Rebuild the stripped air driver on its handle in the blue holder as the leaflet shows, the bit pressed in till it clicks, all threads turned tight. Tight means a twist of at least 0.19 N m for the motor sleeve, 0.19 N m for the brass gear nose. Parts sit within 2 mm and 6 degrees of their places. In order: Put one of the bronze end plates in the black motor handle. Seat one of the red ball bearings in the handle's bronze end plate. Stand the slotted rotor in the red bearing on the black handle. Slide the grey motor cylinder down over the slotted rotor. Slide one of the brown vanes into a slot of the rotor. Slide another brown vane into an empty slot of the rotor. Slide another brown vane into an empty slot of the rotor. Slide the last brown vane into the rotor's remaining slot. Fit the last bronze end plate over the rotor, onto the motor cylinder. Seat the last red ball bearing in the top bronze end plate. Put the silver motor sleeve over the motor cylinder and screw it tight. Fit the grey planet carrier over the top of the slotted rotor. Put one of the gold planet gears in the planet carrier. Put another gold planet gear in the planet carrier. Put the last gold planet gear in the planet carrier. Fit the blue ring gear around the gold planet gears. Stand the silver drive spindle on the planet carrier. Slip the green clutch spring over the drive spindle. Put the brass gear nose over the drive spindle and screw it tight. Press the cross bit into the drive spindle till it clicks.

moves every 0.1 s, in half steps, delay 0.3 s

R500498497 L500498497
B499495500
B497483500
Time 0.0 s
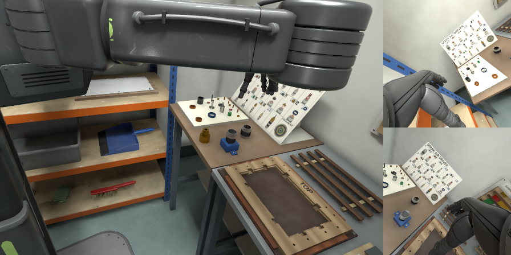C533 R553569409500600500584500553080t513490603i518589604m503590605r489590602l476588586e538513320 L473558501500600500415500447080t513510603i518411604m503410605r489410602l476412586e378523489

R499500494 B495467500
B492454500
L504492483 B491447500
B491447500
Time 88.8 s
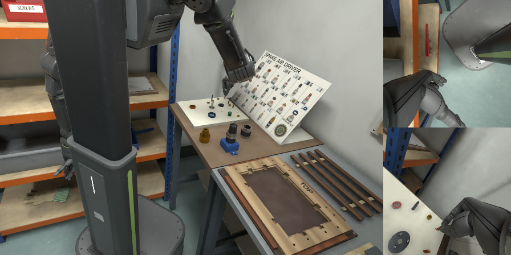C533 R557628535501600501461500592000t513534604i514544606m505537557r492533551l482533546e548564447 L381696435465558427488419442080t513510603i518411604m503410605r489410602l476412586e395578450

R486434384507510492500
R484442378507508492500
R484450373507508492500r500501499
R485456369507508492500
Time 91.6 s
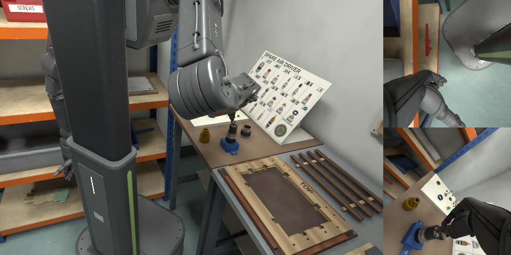C533 R547607435523596513479492597000t512534604i514544606m505538554r492535548l482534544e510542347 L381696435465558427488420442080t513510603i518411604m503410605r489410602l476412586e395578450

R501508503e482516509
R501506503e480516510
R499506502e480516510
R499504502e481514509
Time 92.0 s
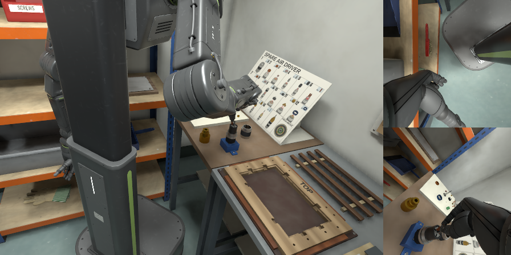C533 R548608436521596516480489597000t512534604i514544606m505538554r492535548l482534544e508544348 L381696435465558427488419442080t513510603i518411604m503410605r489410602l476412586e395578450

R497504501e486510506
hold
R497502501
R499502502499500502500
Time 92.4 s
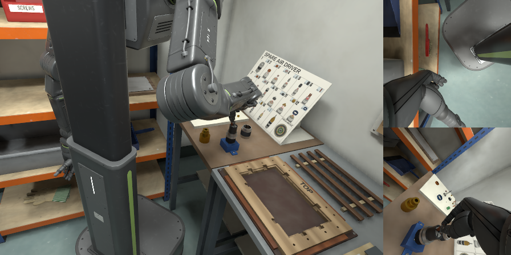C533 R548608436521597516480488597000t512534604i514544606m505538554r492535548l482534544e505547350 L381696435465558427488420442080t513510603i518411604m503410605r489410602l476412586e395578450

R503502503496500511500
R510504503495500523500
R513504504492500531500
R515504505490500532500
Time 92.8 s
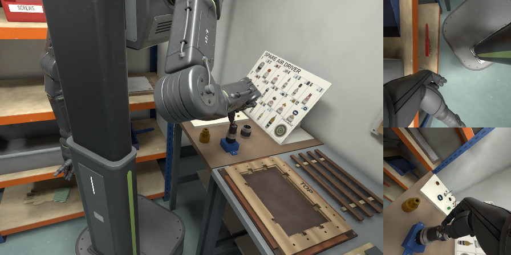C533 R547609436520597516480488597000t512534604i514544606m505538554r492535548l482534544e504547350 L381696435465558427488419442080t513510603i518411604m503410605r489410602l476412586e395578449

R511502506493500523500
hold
R501500503
hold
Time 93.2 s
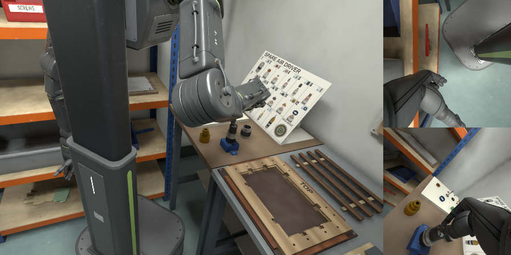C533 R549610436504599511482490598000t512534604i514544606m505538554r492535548l482534544e512549351 L381696435465558427488419442080t513510603i518411604m503410605r489410602l476412586e395578450

hold
hold
hold
hold
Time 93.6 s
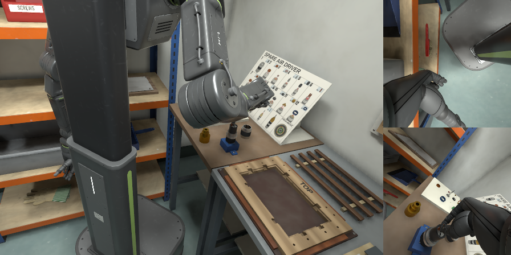C533 R549610436501599510483490598000t512534604i514544606m505538554r492535548l482534544e515549352 L381696435465558427488420442080t513510603i518411604m503410605r489410602l476412586e395578450

R499502504
hold
hold
hold
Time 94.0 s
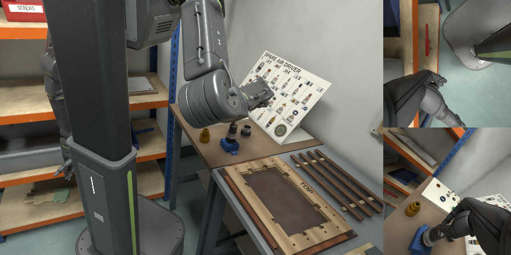C533 R549610436501599510483490598000t512534604i514544606m505538554r492535548l482534544e515549352 L381696435465558427488419442080t513510603i518411604m503410605r489410602l476412586e395578449

R501504503
R501506503
R501506503
R499506502
